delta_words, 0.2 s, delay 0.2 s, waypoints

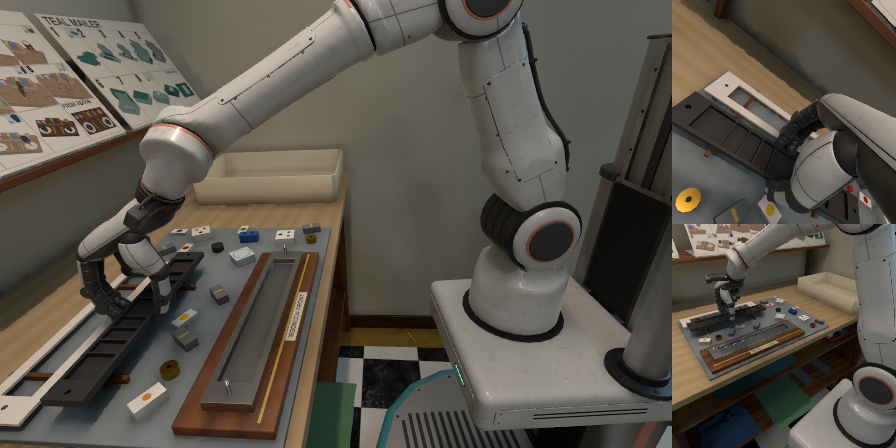R -349 363 465, 0 100 0, -100 0 9, 51, tips 21 29 176, 33 101 178, 9 102 178, -14 58 81, -31 58 74. Base. Camera 429, -3 45 89, 100 6 0

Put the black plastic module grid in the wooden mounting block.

R right 33 up 45 ccw 1 close 14t501519497i499491498m500491498r499502499l500501498 B500500500
